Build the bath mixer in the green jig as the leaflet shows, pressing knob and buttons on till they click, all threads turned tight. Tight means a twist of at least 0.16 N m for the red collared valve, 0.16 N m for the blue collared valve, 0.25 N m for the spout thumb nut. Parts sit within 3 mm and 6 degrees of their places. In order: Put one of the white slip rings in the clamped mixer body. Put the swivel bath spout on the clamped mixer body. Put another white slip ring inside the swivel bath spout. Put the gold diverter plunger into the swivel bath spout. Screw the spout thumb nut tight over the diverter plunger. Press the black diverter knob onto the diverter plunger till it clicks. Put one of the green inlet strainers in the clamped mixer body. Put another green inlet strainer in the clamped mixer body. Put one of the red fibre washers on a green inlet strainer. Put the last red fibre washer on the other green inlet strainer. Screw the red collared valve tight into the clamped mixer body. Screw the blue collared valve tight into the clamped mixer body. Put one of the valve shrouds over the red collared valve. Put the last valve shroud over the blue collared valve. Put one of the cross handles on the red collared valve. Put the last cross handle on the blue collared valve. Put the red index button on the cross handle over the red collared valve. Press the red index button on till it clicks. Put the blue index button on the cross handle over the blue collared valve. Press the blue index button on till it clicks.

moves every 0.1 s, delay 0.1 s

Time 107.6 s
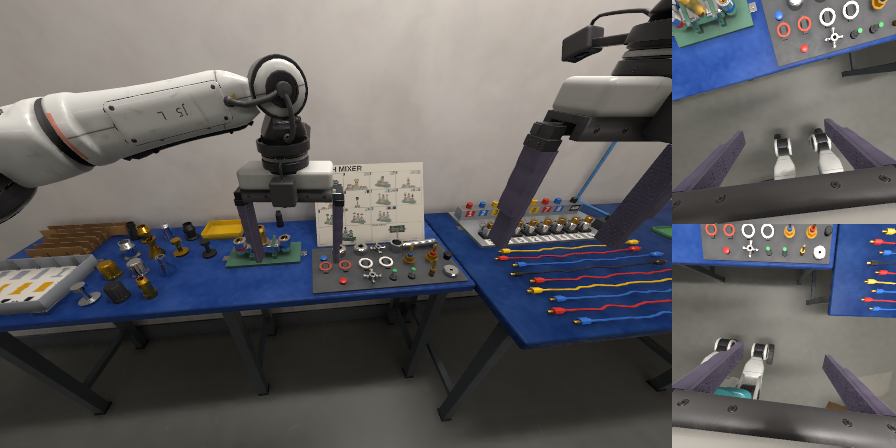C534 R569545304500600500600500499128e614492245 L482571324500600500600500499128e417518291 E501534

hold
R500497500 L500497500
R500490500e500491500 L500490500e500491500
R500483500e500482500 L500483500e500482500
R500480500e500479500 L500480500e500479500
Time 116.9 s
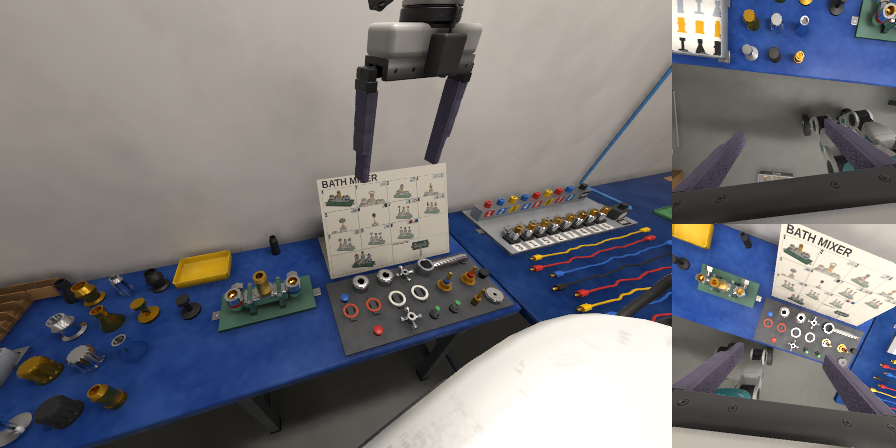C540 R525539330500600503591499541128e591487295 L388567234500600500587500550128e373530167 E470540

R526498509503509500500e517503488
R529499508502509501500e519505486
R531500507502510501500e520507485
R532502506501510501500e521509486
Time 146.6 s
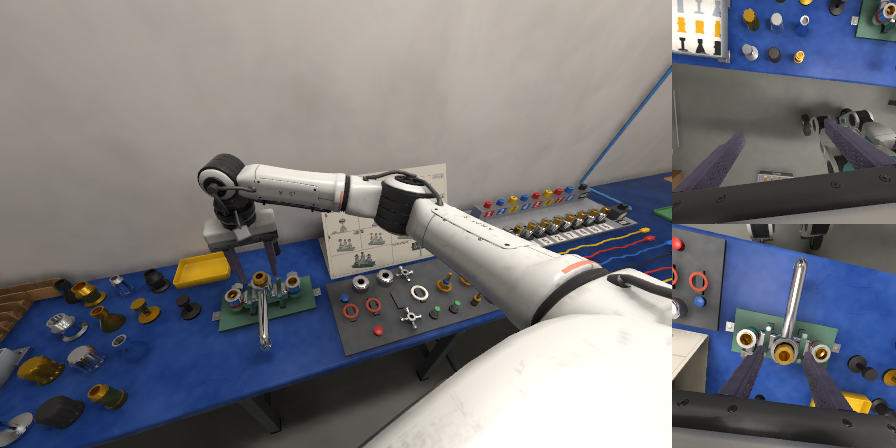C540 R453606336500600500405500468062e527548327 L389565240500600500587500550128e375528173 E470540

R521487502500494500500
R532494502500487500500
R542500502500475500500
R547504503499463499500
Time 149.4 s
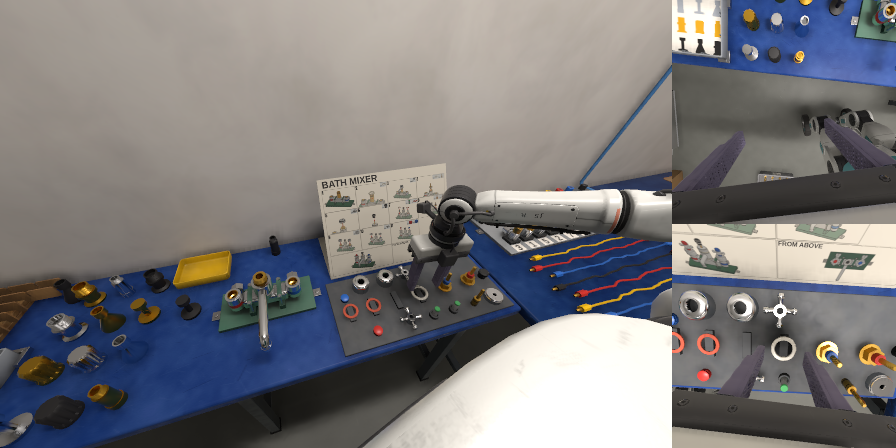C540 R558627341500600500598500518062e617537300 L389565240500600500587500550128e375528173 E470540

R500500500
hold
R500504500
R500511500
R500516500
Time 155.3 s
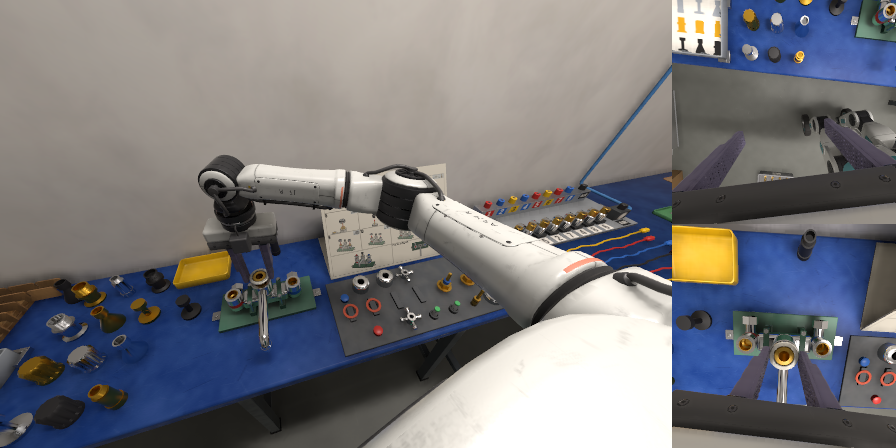C540 R452610336500600500598500518046e527547328 L389565240500600500587500550128e375528173 E470540

R500506499
R500505499
R500504500
hold
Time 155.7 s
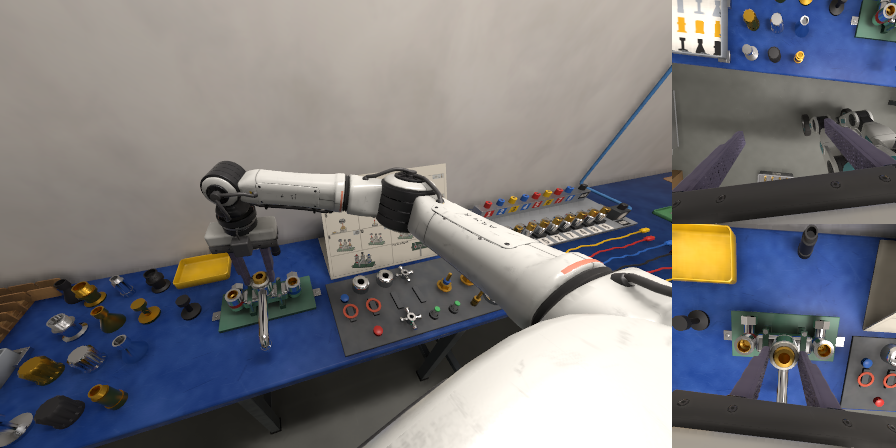C540 R452612335500600500598500518046e527548327 L389565240500600500587500550128e375528173 E470540

hold
hold
R500500500500500500511
hold
hold
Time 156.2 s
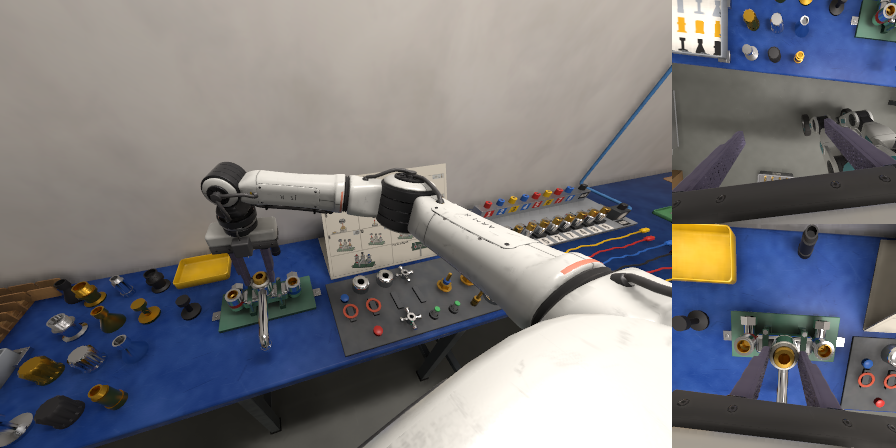C540 R452612335500600500598500518056e527548327 L389565240500600500587500550128e375528173 E470540

hold
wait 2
R500491500
R501481500
R507479500
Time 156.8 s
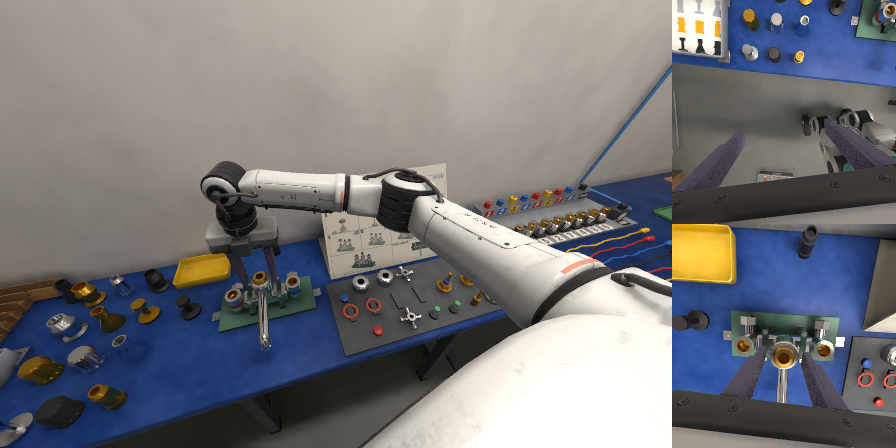C540 R452609335500600500598500518057e527546328 L389565240500600500587500550128e375528173 E470540

R515482500
R526487500
R538492500
R547497500499501499500
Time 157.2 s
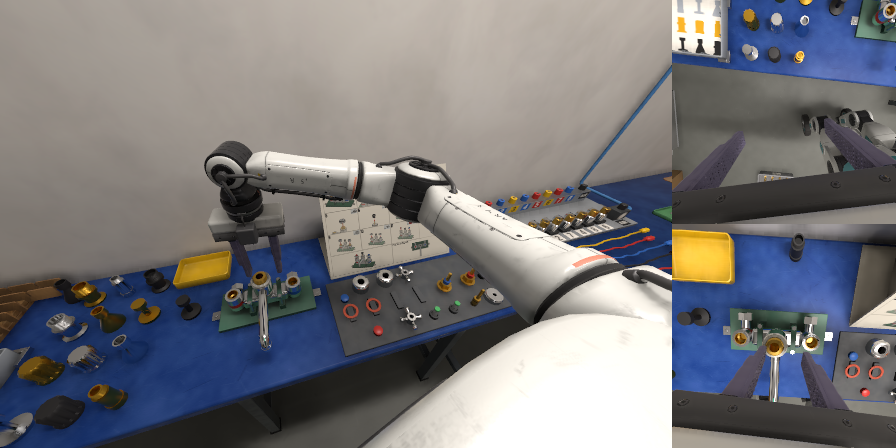C540 R461602335499600501598501518057e538545331 L389565240500600500587500550128e375528173 E470540

R552500500499502499500
R554502499499502499500
R555503499500503500500
R555503500
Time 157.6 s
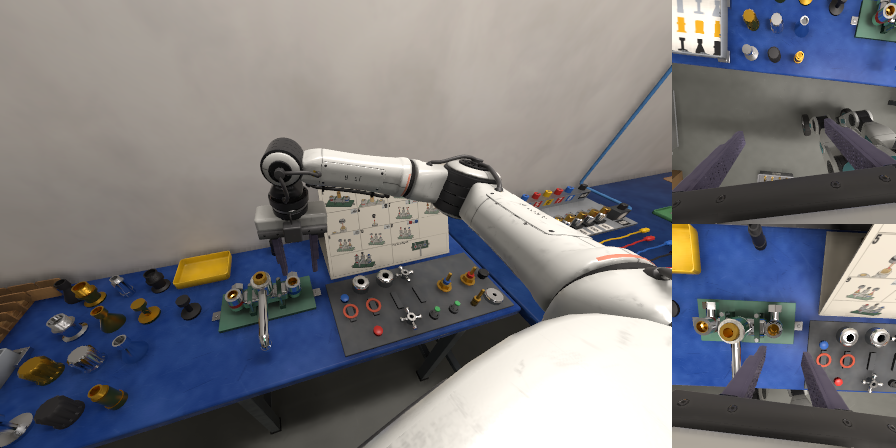C540 R484602335499600500599501515057e562546332 L389565240500600500587500550128e375528173 E470540

R554503500499502499500
R554503499499503499500
R554504500
R554503500499502499500 L500500500
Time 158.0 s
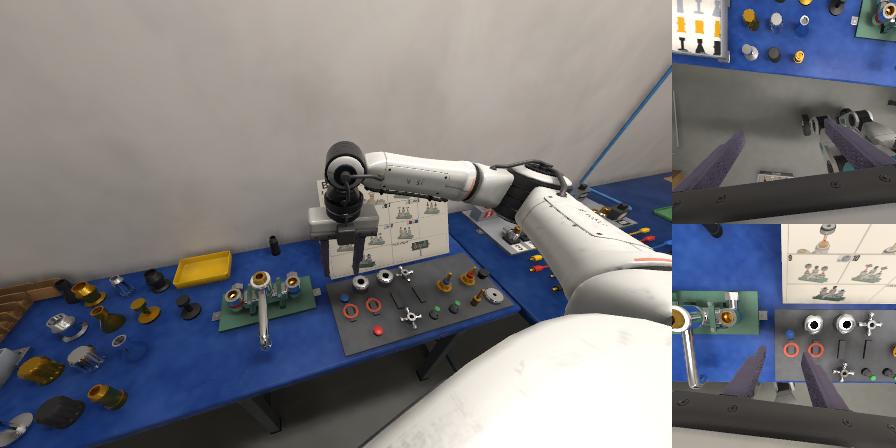C540 R508603335499600501599501511057e586545325 L389565240500600500587500550128e375528173 E470540

R554503500499503499500
R554503500
R554503499500502499500
R553503499500503499500
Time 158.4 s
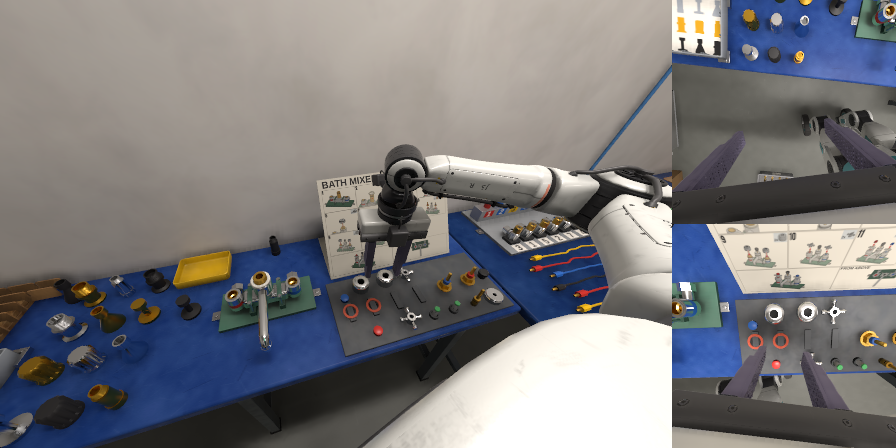C540 R532605335499600500600501508057e607540312 L389565240500600500587500550128e375528173 E470540

R553503500
R554503500500502500500
R555503500500503500500
R554503500
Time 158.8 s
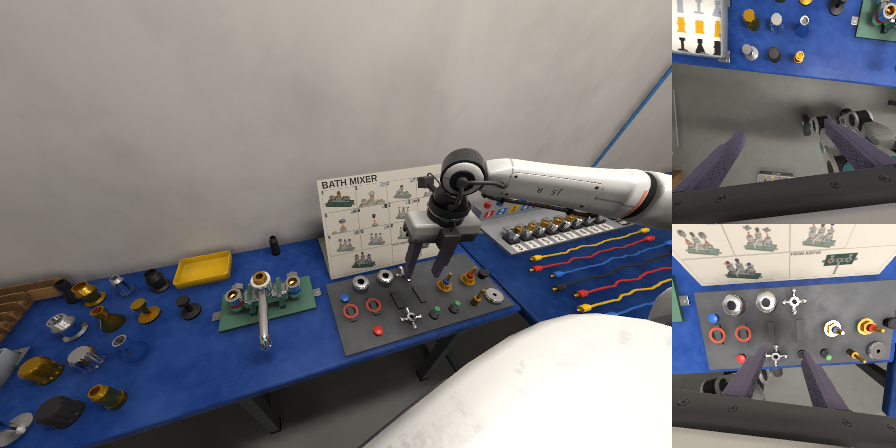C540 R556606334499600500600501504057e622532292 L389565240500600500587500550128e375528173 E470540

R553503500500502499500e518487460
R552504499500502499500
R549506500500502500500
R543508500
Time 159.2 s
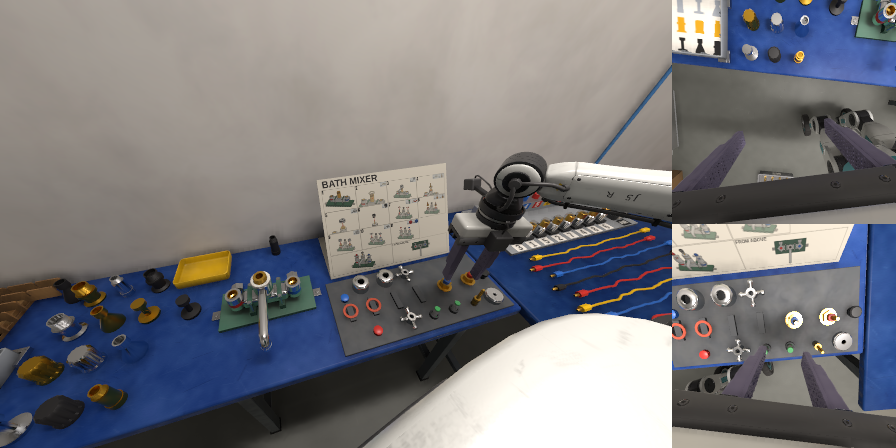C540 R579607334499600500600501501057e628526276 L389565240500600500587500550128e375528173 E470540

R535511500
R525514500
R515516500
R507515500
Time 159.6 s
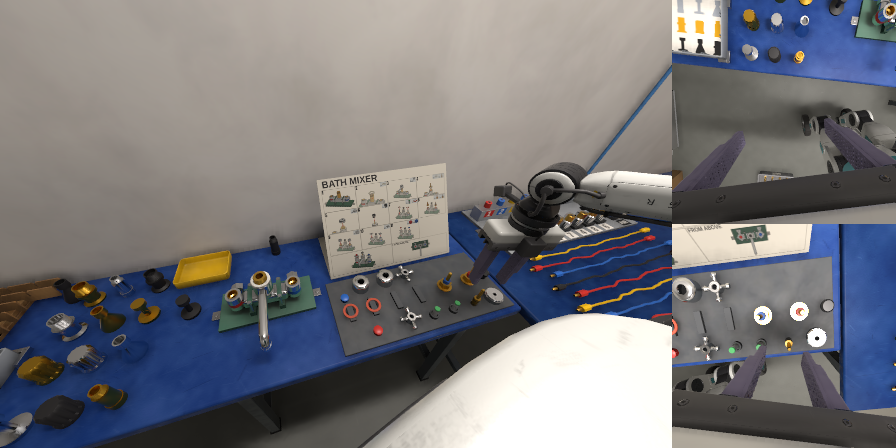C540 R593613334499600500600501501057e629523271 L389565240500600500587500550128e375528173 E470540

R501512500
R499506500
hold
hold
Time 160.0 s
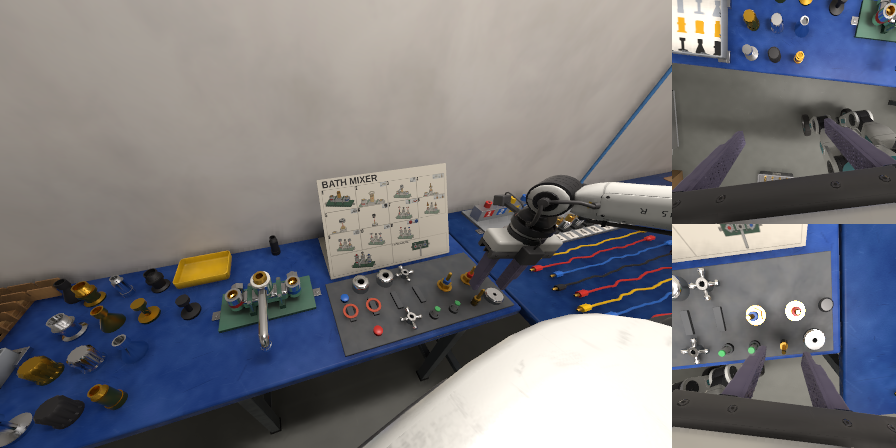C540 R594617334500600500600500501057e628524272 L389565240500600500587500550128e375528173 E470540

R500507500
R500515500
R500519500
R500518500
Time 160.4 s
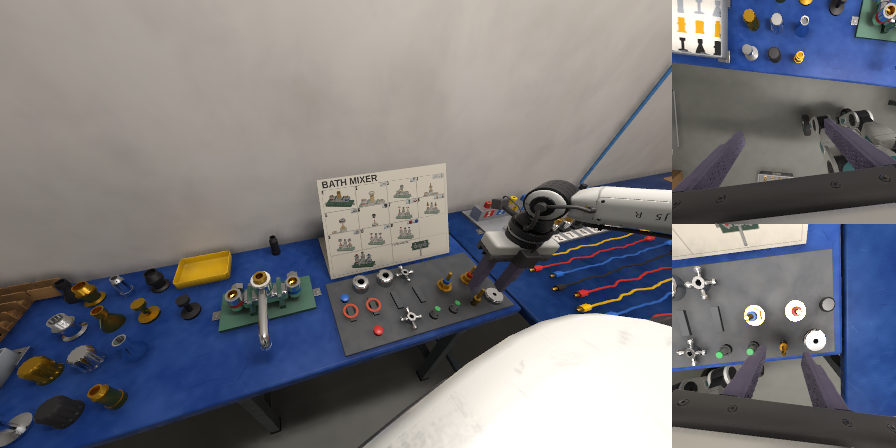C540 R594621334500600500600500501057e628524274 L389565240500600500587500550128e375528173 E470540

R500514500
R500510499
hold
R500501500
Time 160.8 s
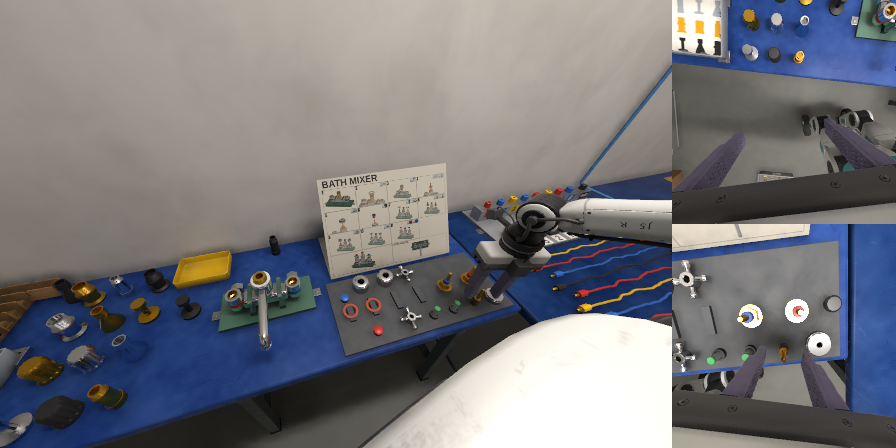C540 R594627334500600500600500501057e628525276 L389565240500600500587500550128e375528173 E470540

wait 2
R500500500500500500460
R500500500500500500460
R500500500500500500460
hold
R500500500500500500460
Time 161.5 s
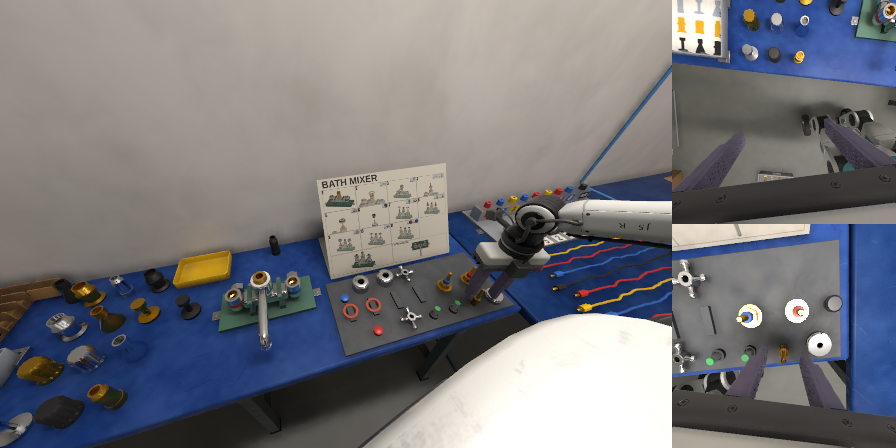C540 R594627334500600500600500501030e628525276 L389565240500600500587500550128e375528173 E470540

R499500500500500500470
hold
R500500500
Re501503498
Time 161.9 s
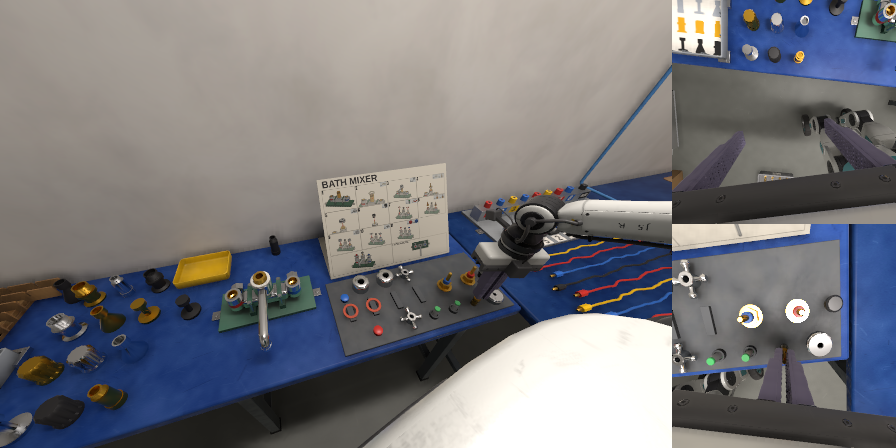C540 R594627334500600500600500501006e628525276 L389565240500600500587500550128e375528173 E470540

hold
hold
R500490500
R499480500
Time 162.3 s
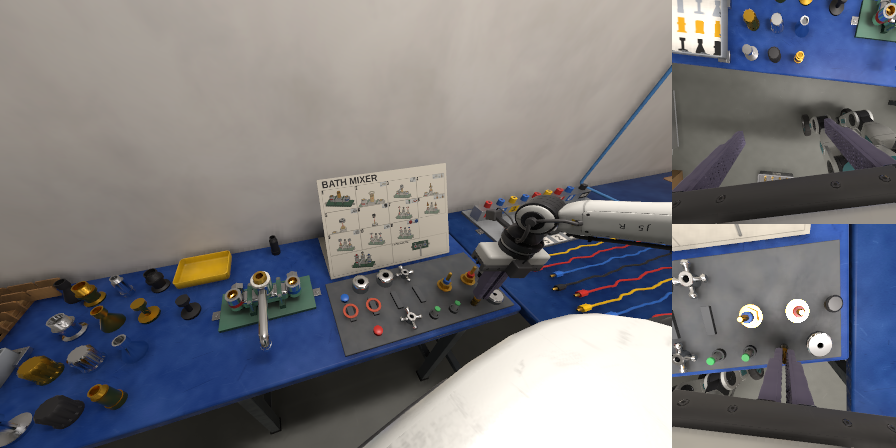C540 R594625334500600500600500501006e628525275 L389565240500600500587500550128e375528173 E470540

R493476500
R486477500
R473479501
R460482501
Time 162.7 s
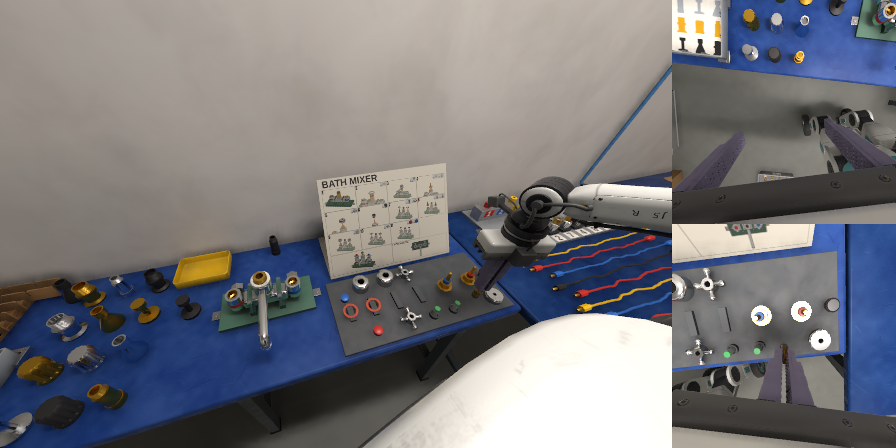C540 R587615334500600500600500501006e628525275 L389565240500600500587500550128e375528173 E470540

R452485501
R448487500
R446488500
R446489501
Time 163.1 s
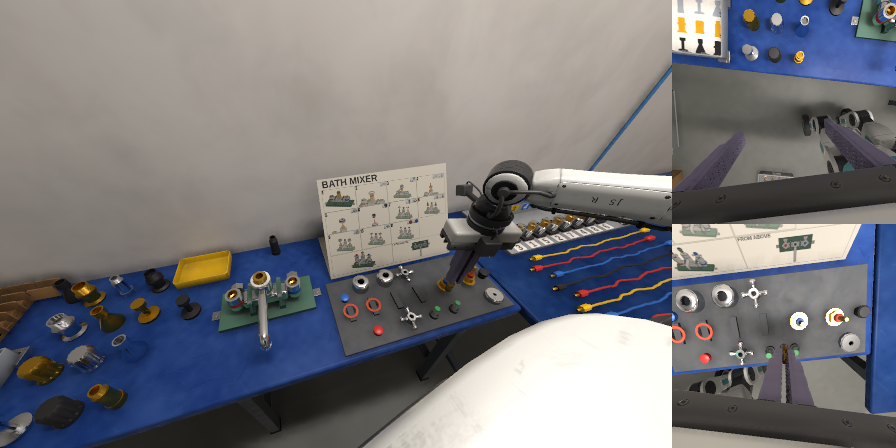C540 R565609334500600500600500501006e624530289 L389565240500600500587500550128e375528173 E470540

R446489501
R446489501
R446489500e467514542
R446489500e460511541
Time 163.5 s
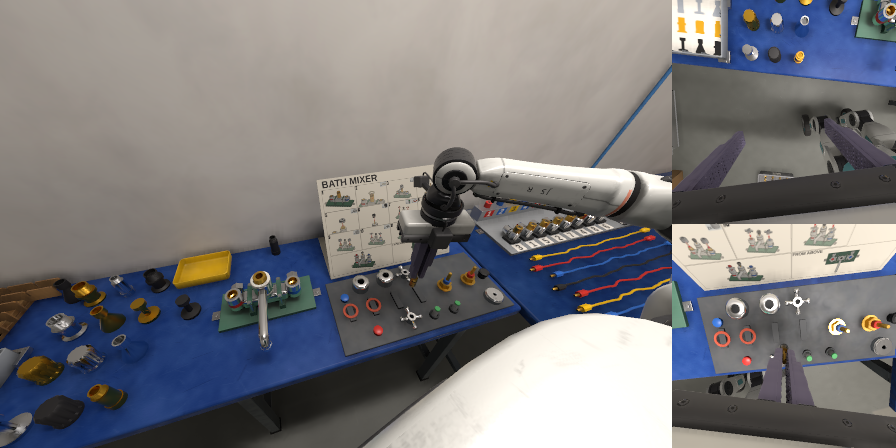C540 R541604334500600500600500501006e611538308 L389565240500600500587500550128e375527173 E470540

R446489501500500500500e456509539
R446490501
R446489500
R446489500
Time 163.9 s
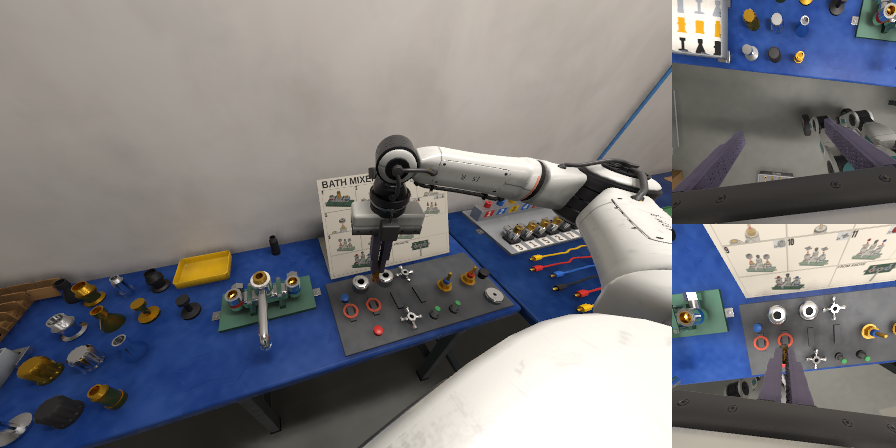C540 R517599335501600500600499501006e590542324 L389565240500600500587500550128e375528173 E470540

R446489500
R446489500
R446490500
R446490501
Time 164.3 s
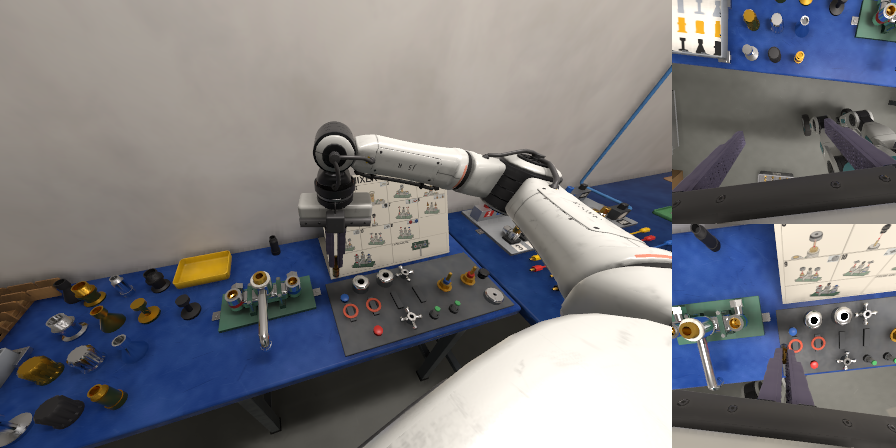C540 R493595335501600500600499501006e566542332 L389565240500600500587500550128e375528173 E470540

R446489501
R447489500
R449491500
R451494501
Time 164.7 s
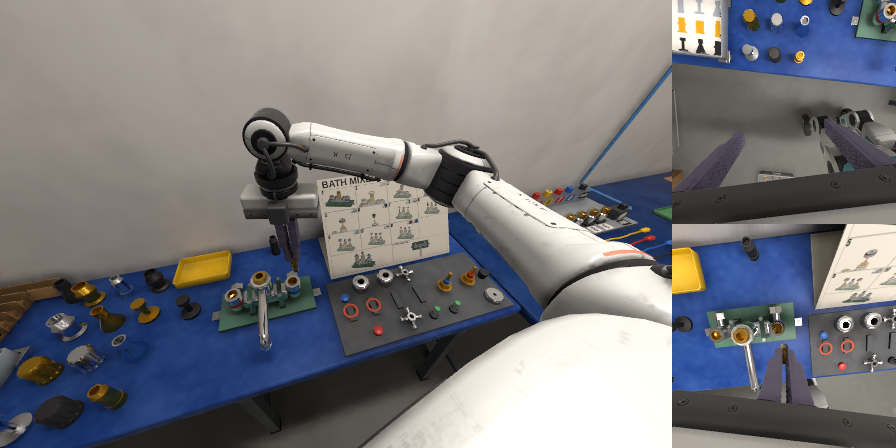C540 R469590335501600499600499501006e542539332 L389565240500600500587500550128e375528173 E470540

R458498501
R465502501
R476508501
R486513500
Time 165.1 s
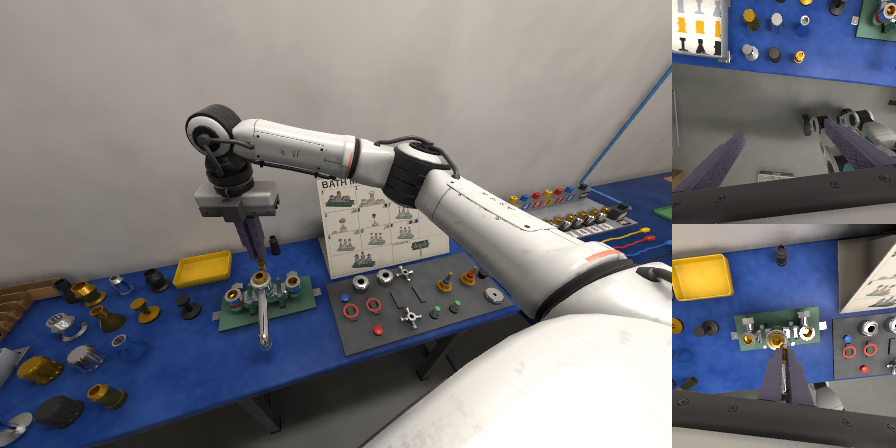C540 R454591335501600500600499501006e527537329 L389565240500600500587500550128e375528173 E470540

R493514500
R498511500
R500506500
hold
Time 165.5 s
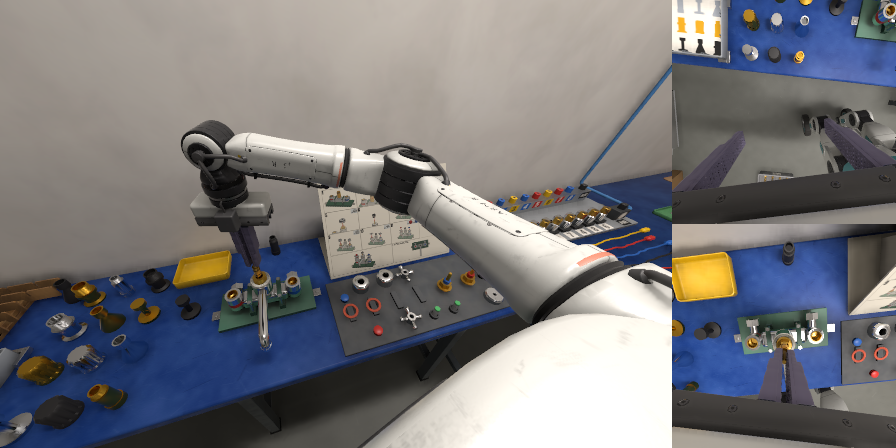C540 R452596335500600500600500501006e526540328 L389565240500600500587500550128e375528173 E470540

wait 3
R500500501
R500502501
R500504500
R500505500
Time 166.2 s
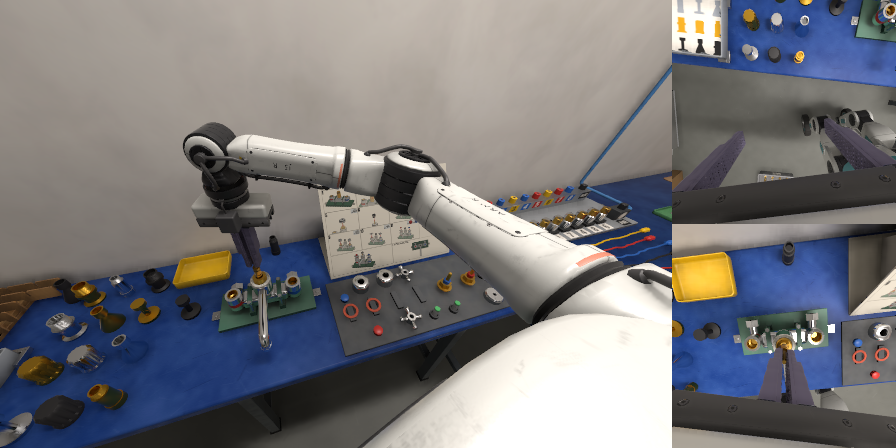C540 R452597336500600500600500501006e526540328 L389565240500600500587500550128e375528173 E470540

R500505500
R501505500
R501506500
R500508500
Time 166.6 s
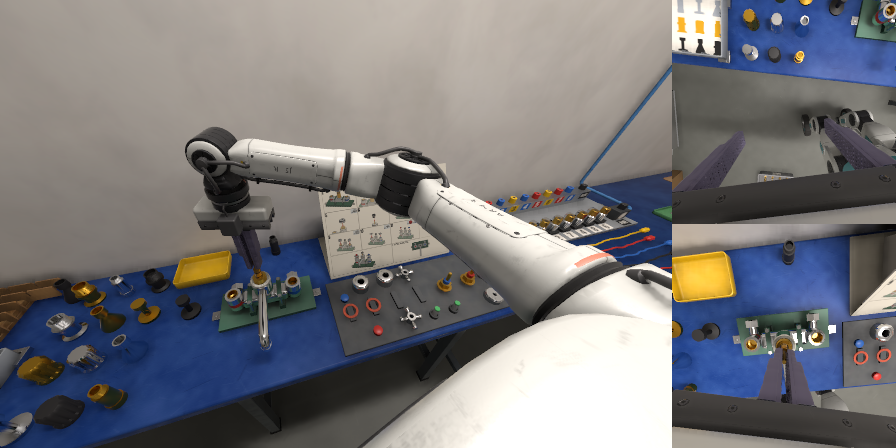C540 R452598336500600500600500501006e526541328 L389565240500600500587500550128e375528173 E470540

R500509500
R500509500
R500509500
R500509500
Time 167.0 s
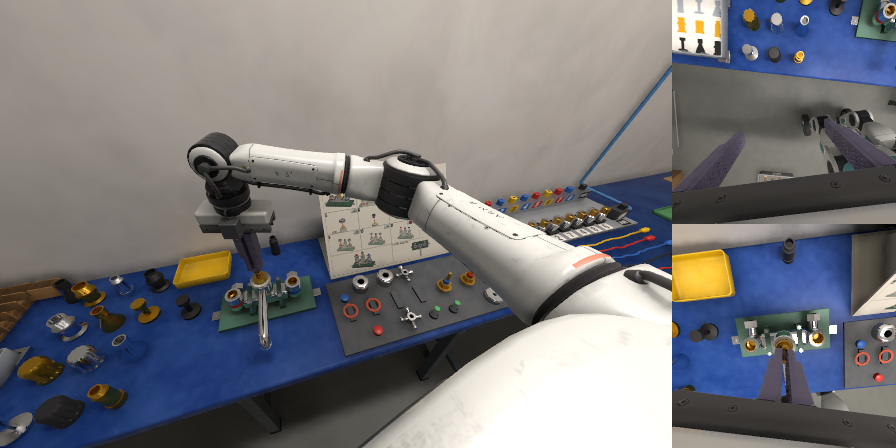C540 R452600336500600500600500501006e526542328 L389565240500600500587500550128e375528173 E470540

R500509500
R500509500
R500509500
R500510500
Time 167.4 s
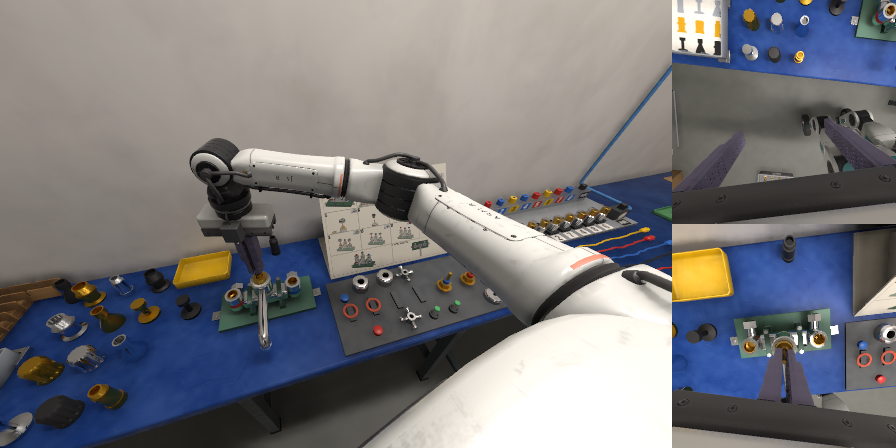C540 R452602336500600500600500501006e526543328 L389565240500600500587500550128e375528173 E470540

R500510500
R500509500
R500509500
R500509500
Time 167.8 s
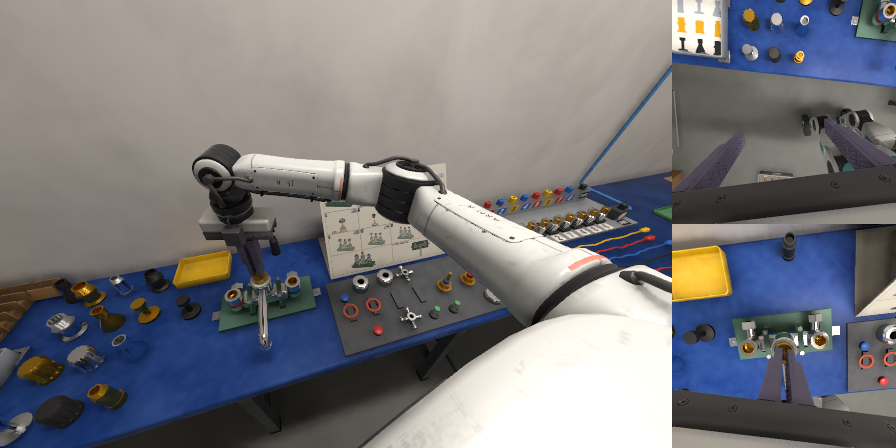C540 R452605336500600500600500501006e526544328 L389565240500600500587500550128e375528173 E470540

R500509500
hold
R500503500
R500501500
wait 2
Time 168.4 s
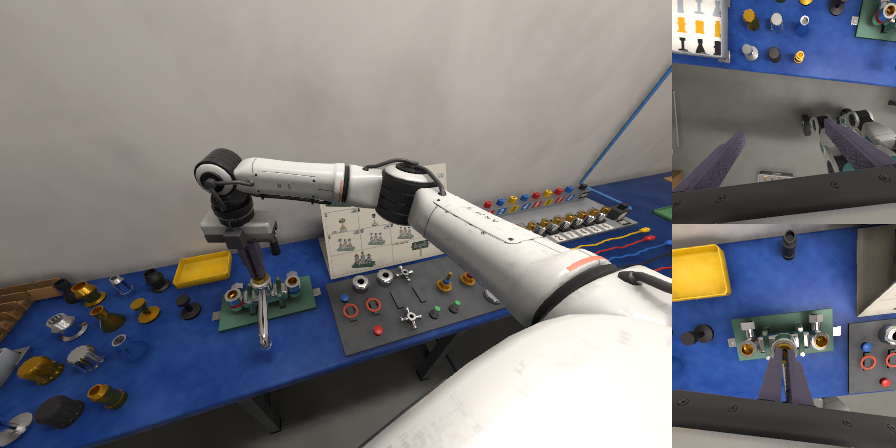C540 R452606336500600500600500501006e527545328 L389565240500600500587500550128e375528173 E470540

R500501500500500500540
R500501500500500500540
R500501500500500500540
R500500500500500500540
R500499500500500500528
